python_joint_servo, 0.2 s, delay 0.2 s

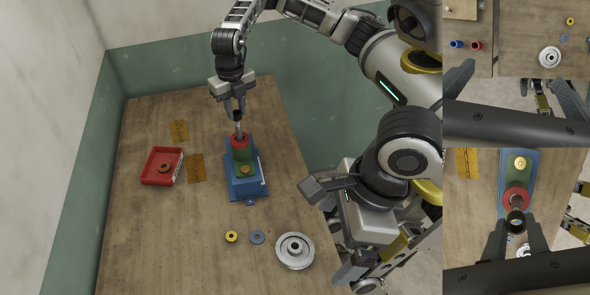R joints 118 41 -105 102 -69 89 133, 432 -168 1046, 0 0 -100, -97 -25 0, 26. L joints -12 119 40 109 -60 88 -160, 387 310 1168, 27 -7 -96, -26 -96 0, 110. Torso joints 391. Base. Camera 542 541 1648, -5 -70 -71, -97 21 -14
right.servo_j([2.055, 0.712, -1.836, 1.772, -1.202, 1.560, 2.329])
right.gripper.move(0.026)
left.servo_j([-0.210, 2.079, 0.698, 1.896, -1.040, 1.529, -2.788])
left.gripper.move(0.110)
torso.move(0.391)
base.move(0.000, 0.000, 0.000)

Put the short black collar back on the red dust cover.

right.servo_j([2.036, 0.717, -1.845, 1.784, -1.221, 1.539, 2.333])
right.gripper.move(0.016)
